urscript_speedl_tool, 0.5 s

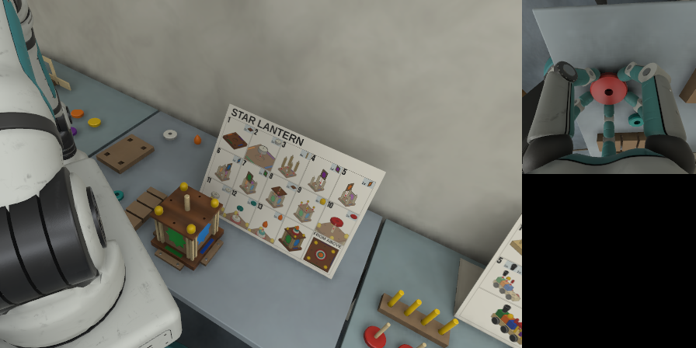R -404 740 606, 0 100 0, 100 0 8, 52, tips 0 -35 146, 33 -11 146, 20 28 146, -19 27 146, -33 -10 146. Base. Camera 755, 9 70 71, 99 -13 0

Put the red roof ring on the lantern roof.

speedl(in_tool([-0.007, 0.014, -0.041, 0.00, 0.00, 0.00]), a=5)
rq_move(195)
set_thumb([0.000, 0.000, 0.000])
set_index([0.000, 0.000, 0.000])
set_middle([0.000, 0.000, 0.000])
set_ring([0.000, 0.000, 0.000])
set_little([0.000, 0.000, -0.001])
set_base([0.000, 0.000, 0.000])
